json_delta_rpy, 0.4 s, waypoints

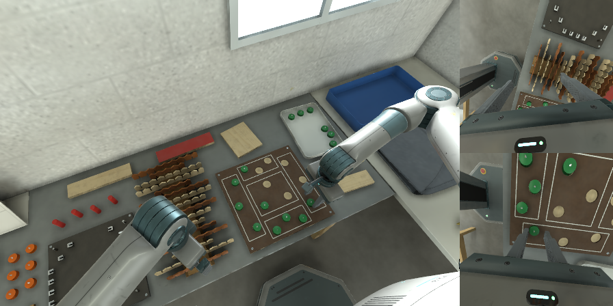R 432 -93 40, 0 0 -100, 100 -3 0, 42. L 405 361 217, 0 0 -100, 90 43 0, 128. Base. Camera 245 292 880, 50 -19 -85, -41 -91 -3

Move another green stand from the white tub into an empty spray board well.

{"right": {"position": {"x": 91.3, "y": -40.7, "z": 20.0}, "rotation": {"roll": -0.3, "pitch": 0.2, "yaw": -0.1}, "grip": 0.31}, "left": {"position": {"x": -0.1, "y": -0.4, "z": -0.2}, "rotation": {"roll": -0.2, "pitch": 0.2, "yaw": 0.3}}, "base": {"forward": 0.1, "left": -0.5, "turn_left": 0.0}}
